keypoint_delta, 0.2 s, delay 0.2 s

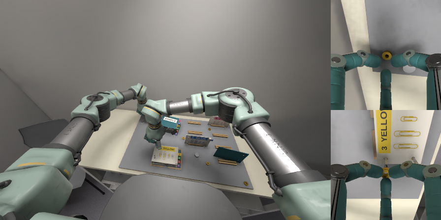R -47 531 326, 0 100 0, -62 0 -78, 11, tips 0 -14 132, 11 7 132, -12 7 132. L -146 590 598, 2 99 13, 37 11 -92, 18, tips 0 17 133, 14 -9 132, -15 -9 132. Base. Camera 628, 0 67 75, 100 0 0

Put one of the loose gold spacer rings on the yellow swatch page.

R500513499493500491507500509t500503498i496497498m504497497 L500500500499500504502501496t500499500i500500500m500500500
